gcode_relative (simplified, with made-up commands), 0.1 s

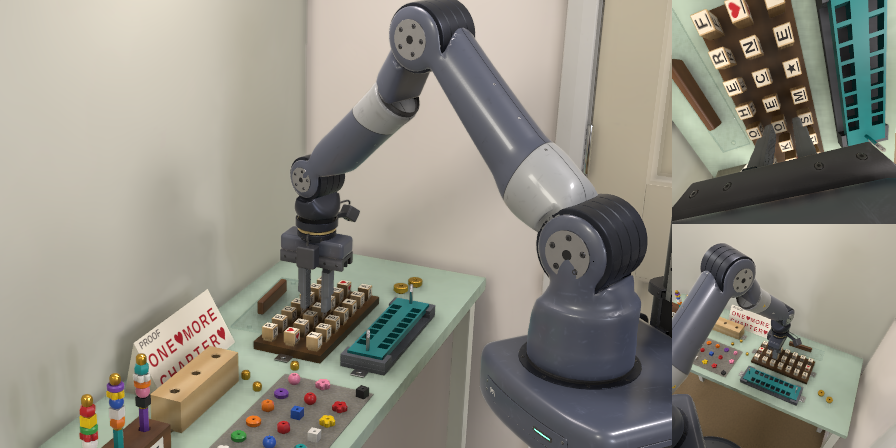R 247 -466 59, 0 0 -100, -67 75 0, 27. Base. Camera 940 1095 836, -40 -85 -35, -91 42 2

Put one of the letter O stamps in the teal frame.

G91 G1 X2.4 Y-1.6 Z-0.2
